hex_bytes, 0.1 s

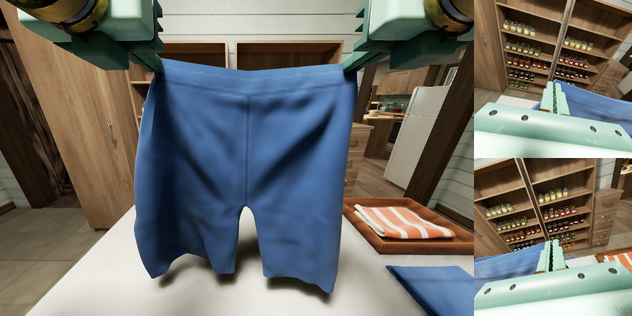R 192 -57 294, 0 24 97, 100 1 0, 3. L -138 -56 294, 2 24 97, 100 -1 -2, 3. Base. Head 0 20. Camera 472, 0 35 94, 100 0 0

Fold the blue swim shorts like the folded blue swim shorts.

7FF801805800800800FCC800800800800800800FFF7E2807800800800
